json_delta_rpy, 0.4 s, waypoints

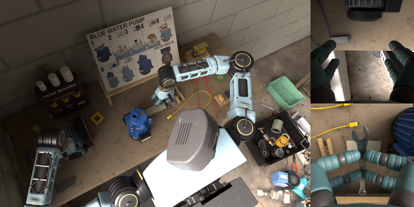R 401 -115 965, -1 0 -100, -1 100 0, 4, tips 19 -10 109, 19 10 108, -19 9 108, -19 -9 109. L 342 369 1023, 0 0 -100, -1 -100 0, 86, tips 19 51 131, 19 -51 131, -19 -51 131, -19 51 132. Base. Camera -33 219 2009, 38 -25 -89, -48 -87 4

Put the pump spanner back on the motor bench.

{"right": {"position": {"x": 42.0, "y": -1.6, "z": -31.1}, "rotation": {"roll": 0.2, "pitch": -0.1, "yaw": 53.4}, "grip": 0.00, "thumb": {"thumb_x": 0.0, "thumb_y": 5.3, "thumb_z": -3.6}, "index": {"index_x": 0.0, "index_y": -6.0, "index_z": -4.0}, "middle": {"middle_x": 0.0, "middle_y": -7.5, "middle_z": -6.4}, "ring": {"ring_x": 0.0, "ring_y": 5.3, "ring_z": -3.4}}, "left": {"position": {"x": 0.0, "y": -0.1, "z": 0.0}, "grip": 0.78, "thumb": {"thumb_x": 0.6, "thumb_y": -0.6, "thumb_z": -0.2}, "index": {"index_x": 0.0, "index_y": -0.2, "index_z": 0.0}, "middle": {"middle_x": 0.0, "middle_y": -1.0, "middle_z": -0.2}, "ring": {"ring_x": 0.0, "ring_y": 1.1, "ring_z": -0.2}}}
